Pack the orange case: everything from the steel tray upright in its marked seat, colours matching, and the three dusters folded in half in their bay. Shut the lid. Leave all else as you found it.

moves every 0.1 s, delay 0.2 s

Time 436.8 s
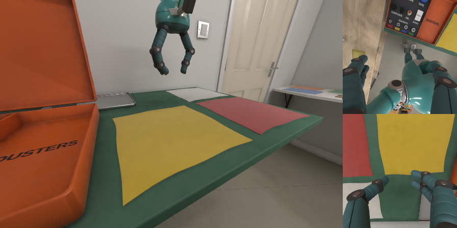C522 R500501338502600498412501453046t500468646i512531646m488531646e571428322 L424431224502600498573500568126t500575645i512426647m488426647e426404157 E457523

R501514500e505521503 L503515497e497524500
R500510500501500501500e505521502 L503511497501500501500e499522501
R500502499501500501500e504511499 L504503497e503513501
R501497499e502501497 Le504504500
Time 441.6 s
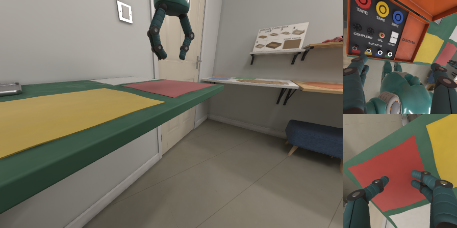C522 R499491339500600500412500453046t500468646i512531646m488531646e572423325 L393446215522592532534462586126t500575645i512426647m488426647e399437140 E457523

L511522535496505499500e481509531
L515518535496506500500e484504533
L518517535496506502500e487500533
L520515533495506504500e490495535
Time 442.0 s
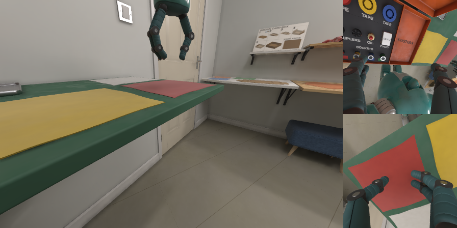C522 R499491339500600500412500453046t500468646i512531646m488531646e572423325 L395457229528592526537465586126t500575645i512426647m488426647e389444152 E457523

L520512530495506505500e492494535
L521511527495506506500e495491534
L521510524495505507500e498488531
L520509521495505508500e501485529
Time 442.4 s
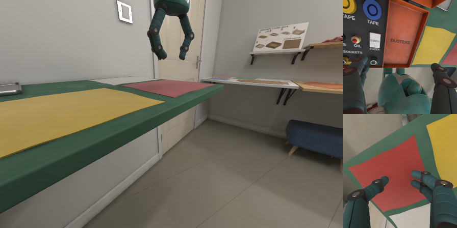C522 R499491339500600500412500453046t500468646i512531646m488531646e572423325 L403464243526595516546473585126t500575645i512426647m488426647e384442167 E457523

L518508517495505508500e503484526
L516506514496504508500e505483523
L513505512497503508500e505486521
L511505510497502507500e505487517
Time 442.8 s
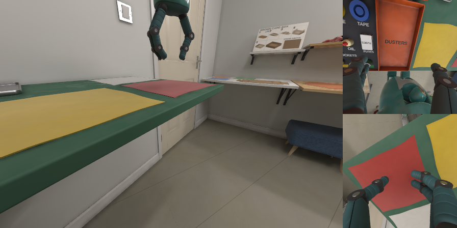C522 R499491339500600500412500453046t500468646i512531646m488531646e572423325 L411468252516599507555486582126t500575645i512426647m488426647e384436180 E457523

L509504508497502506500e506487515
L507503506498502505500e505490511
L506503504499501504500e504493508
L504501502499501503500e503494505
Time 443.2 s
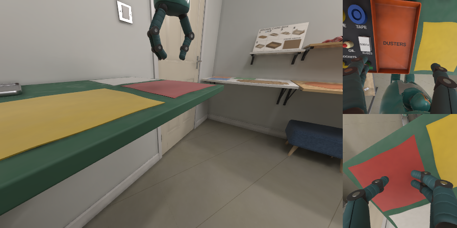C522 R499491339500600500412500453046t500468646i512531646m488531646e572423325 L416470256505600501559496581126t500575645i512426647m488426647e386430188 E457523

L502501501e502496503
L500500501500500501500
L500500500
hold
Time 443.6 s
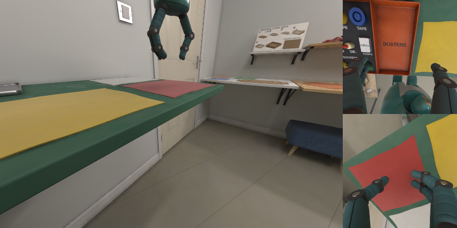C522 R499491339500600500412500453046t500468646i512531646m488531646e572423325 L418471257500600500560500580126t500575645i512426647m488426647e388428191 E457523

hold
E502500
E517497
E545493
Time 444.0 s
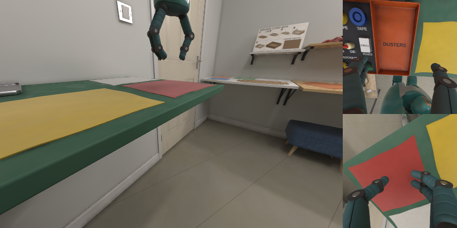C522 R499491339500600500412500453046t500468646i512531646m488531646e572423325 L418471257500600500560500580126t500575645i512426647m488426647e388427191 E457523

E580487
E610482
E631479
E636479
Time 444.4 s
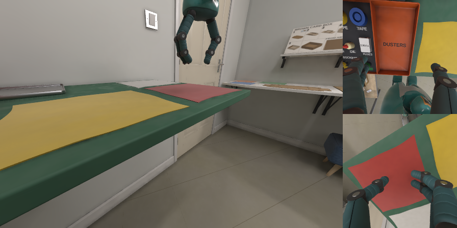C520 R523492336500600500404500472046t500468646i512531646m488531646e591424307 L426471274500600500576500565126t500575645i512426647m488426647e382428215 E469521

E626480
E602484
E568489
hold
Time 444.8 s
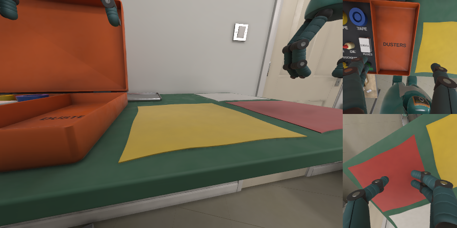C515 R577494307500600500404500528046t500468646i512531646m488531646e619426246 L462473306500600500599500515126t500575645i512426647m488426647e394430279 E501516

hold
hold
hold
hold
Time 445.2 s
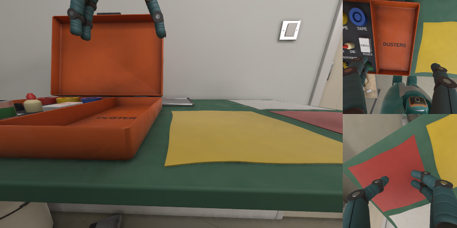C514 R590495292500600500410500544046t500468646i512531646m488531646e621427225 L476474311500600500600500498126t500575645i512426647m488426647e404431297 E511514

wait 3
R501499500
R502499499501501500500
R504498498501502500500
R506497498501503501500
R507497498501503501500e503501492
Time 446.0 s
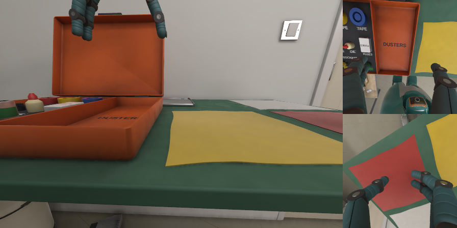C514 R590495292500600501411500545046t500468646i512531646m488531646e621427224 L476474311500600500600500497126t500575645i512426647m488426647e405431297 E512514

R508497497502503501500e503500490
R508496496502504501500e504502488
R509496495502505501500e505504488
R509497495502505502500e506505487
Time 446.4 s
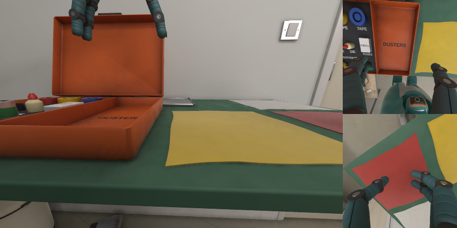C514 R593493291498600503413497549046t500468646i512531646m488531646e623428221 L476474311500600500600500497126t500575645i512426647m488426647e405431297 E512514

R509496495503505503500e507507487
R508498495503505503500e508509487
R508499495502505503500e508511488
R506500495502504504500e508512488
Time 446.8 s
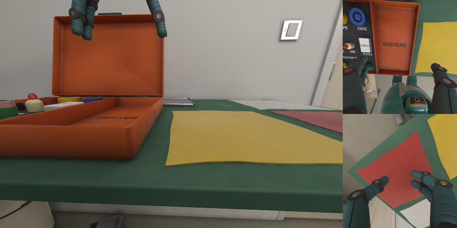C514 R597491289495600507417492556046t500468646i512531646m488531646e625430215 L476474311500600500600500497126t500575645i512426647m488426647e405431297 E512514

R504501496502504505500e509515489
R501502497503504506500e509516491
R499504498502503506500
R496505499502502507500
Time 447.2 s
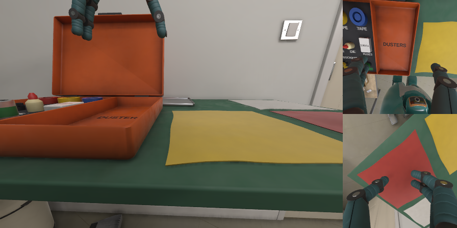C514 R599491287490599511421486560046t500468646i512531646m488531646e629436210 L476474311500600500600500497126t500575645i512426647m488426647e405431297 E512514

R493506500501502507500
R490506502501501507500e507518503
R486506503501499507500e508523506
R480506505501497508500e508526512
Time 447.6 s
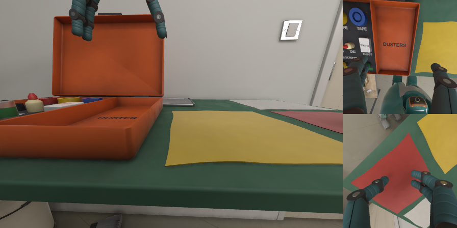C514 R597494287480597514426475563046t500468646i512531646m488531646e633444208 L476474311500600500600500497126t500575645i512426647m488426647e405431297 E512514

R477506506501496507500e506523514
R475505507500496506500e504520518
R472504507500494506500e502518522
R469502507500493505500e501515523
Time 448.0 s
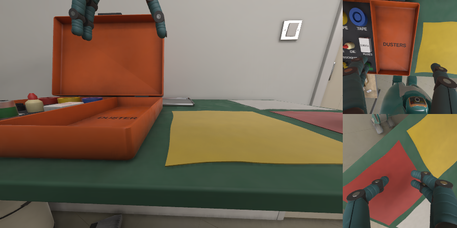C514 R588496289469594514426467559046t500468646i512531646m488531646e636454212 L476474311500600500600500497126t500575645i512426647m488426647e405431297 E512514

R467501506500492504500e499512525
R466500505499491503500e498509528
R465500504499491502500e495505530
R465499502500490500500e492502532
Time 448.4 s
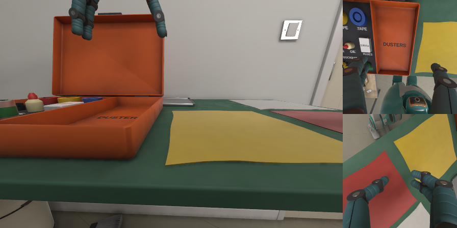C514 R574497291461592509423462551046t500468646i512531646m488531646e636460223 L476474311500600500600500497126t500575645i512426647m488426647e405431297 E512514

R466498501500490499500e491498531
R467497499499490498500e489496532
R468497498500490497500e489493529
R470497497500490495500e486489530
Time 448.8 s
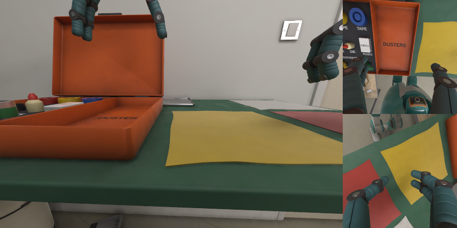C514 R560496292461592503416463540046t500468646i512531646m488531646e633462236 L476474311500600500600500497126t500575645i512426647m488426647e405431297 E512514

R473497495500490494500e486487527
R476497495501491494500e485485524
R478498494501492493500e484482522
R481498494501492493500e483480520
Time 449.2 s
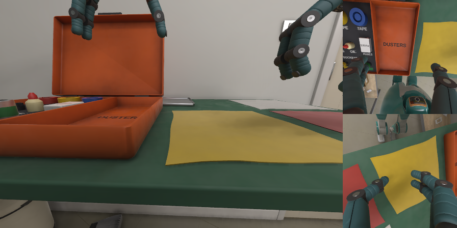C514 R547495290469595497408470526046t500468646i512531646m488531646e627457249 L476474311500600500600500497126t500575645i512426647m488426647e405431297 E512514

R484498494501492493500e484482518
R487499494501493492500e485483516
R489498495502495492500e484481512 Le499497498
R490499495502495493500e485481510
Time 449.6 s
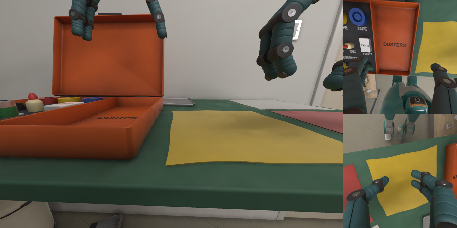C514 R540495287480598496403481514046t500468646i512531646m488531646e620450258 L476474311500600500600500497126t500575645i512426647m488426647e405431297 E512514

R493500495501496493500e486485509
R495498496502496494500e488485506
R496499497502497494500e489486505
R497499497502498495500e489487504
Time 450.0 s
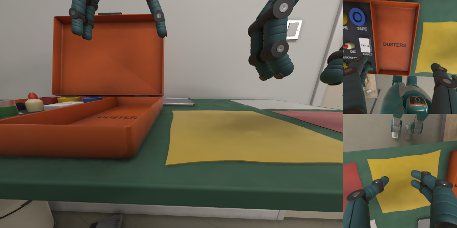C514 R537494285491600497401491507046t500468646i512531646m488531646e613441263 L476474311500600500600500497126t500575645i512426647m488426647e405430297 E512514

R497500498501498496500
R498499499501498497500e494492502
R500500499
R500500499500500499500
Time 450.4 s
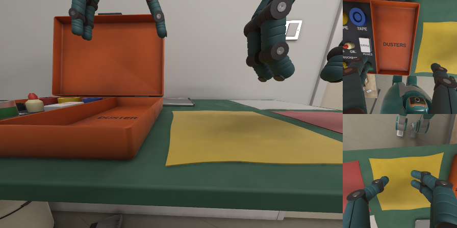C514 R535494284498600500400498504046t500468646i512531646m488531646e609437265 L476474311500600500600500497126t500575645i512426647m488426647e405430297 E512514

R500500499500500499500
hold
hold
hold
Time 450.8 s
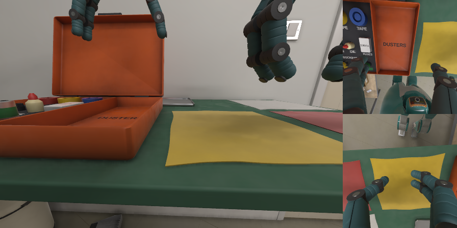C514 R535494284500600500400500503046t500468646i512531646m488531646e608435265 L476474311500600500600500497126t500575645i512426647m488426647e405430297 E512514

Rt500499500i500501500m500501500 L502501501t500492500i500508500m500508500
R499501500 L505502502t500488500i500512500m500512500
R499502501 L509503503t500489500i500511500m500511500
R499502501 L512504503t500491500i500511500m500511500
R499502500 L517505505t500493500i500511500m500511500
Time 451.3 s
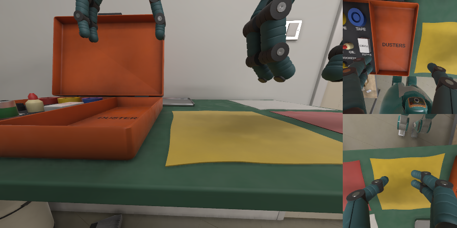C514 R535494284500600500400500503047t500467646i512531646m488531646e608435265 L477475312500600500600500497113t500566646i512436647m488436647e405430297 E512514

R498503500 L520506506t500494500i500511500m500511500
R498504500 L523508507t500494500i500511500m500511500
R497503500 L525509508t500494500i500511500m500511500
R497503500 L527509508t500493500i500511500m500511500
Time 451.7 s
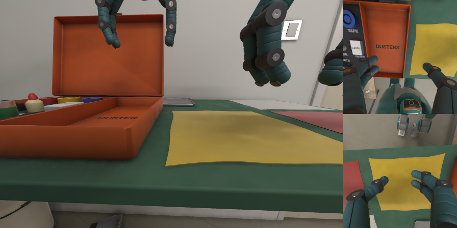C514 R535495284500600500400500503047t500467646i512531646m488531646e607436266 L484477314500600500600500497093t500557646i512447647m488447647e412430301 E512514

R497504500 L527508507t500492500i500511500m500511500
R497504500 L527509507t500491500i500511500m500511500
R497503500 L526509508t500491500i500505500m500505500
R498503501 L526509508t500491500i500504500m500504500
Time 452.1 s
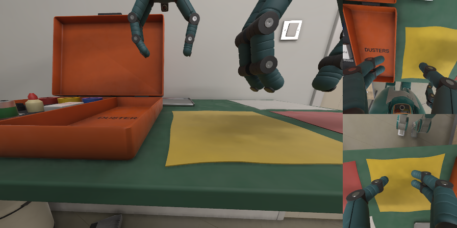C514 R533497284500600500400500503047t500467646i512531646m488532646e606436267 L497481317500600500600500497069t500548646i512462647m488462647e423432305 E512514

R498504501 L526508508t500490500
R498504500 L526509508t500497499i500505499m500505499
R498504500 L526509507t500487497i500513497m500513497
R498504500 L526511507t500496499i500502499m500502499
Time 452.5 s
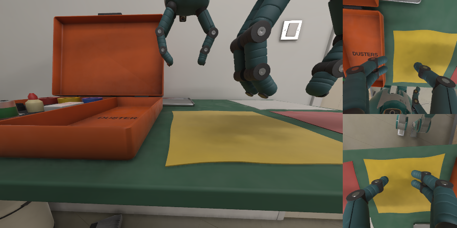C514 R532499284500600500400500503047t500467646i512531646m488532646e605437268 L508485321500600500600500497053t500537646i512467647m488467647e434434308 E512514

R498504500 L525512508t500499501i500497501m500497501
R497505500 L523515507t500503501
R496507500 L520518507
R496509500 L518522506
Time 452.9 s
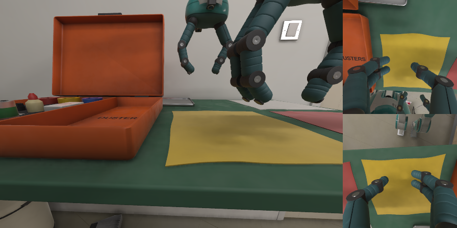C514 R531500284500600500400500503047t500467646i512531646m488532646e604438269 L519489324500600499600500497045t500532645i512470646m488470646e445437310 E512514

R497509500e498500502 L515523505i500499500m500499500
R498508500 L513522504
R498506500 L511519504
R498506500 L508516504
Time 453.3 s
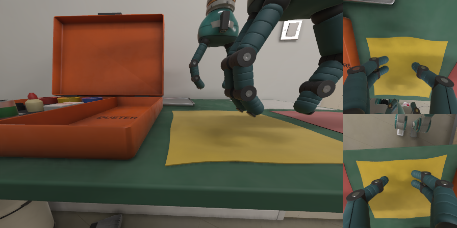C514 R530504284500600500400500503047t500467646i512531646m488532646e603438271 L526499327500600499600500497048t500533645i512469647m488469647e453442311 E512514

R498505500 L506514503e506505500
R499503500 L505509502e504501499
R500502500 L503505500
L501503500500501500500
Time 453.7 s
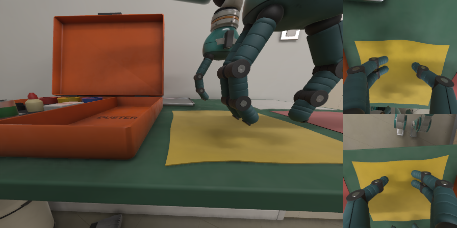C514 R529506284500600500400500503047t500467646i512531646m488532646e602440272 L530505328500600500600500497048t500533645i512468647m488468647e457446311 E512514

hold
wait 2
R500501500 L500501500
R500503500 L500503500
R500506500 L500506500
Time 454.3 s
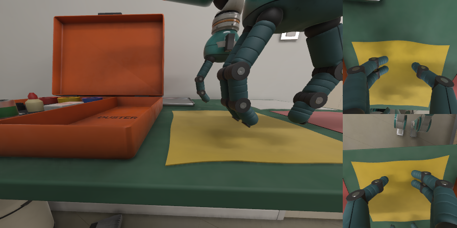C514 R529507284500600500400500503047t500467646i512531646m488532646e602440272 L530506329500600500600500497048t500533645i512468647m488468647e458446311 E512514

R500507500 L500508500
R500509500500500501500 L500509500
R500510499 L500509500
R501509500 L500509500
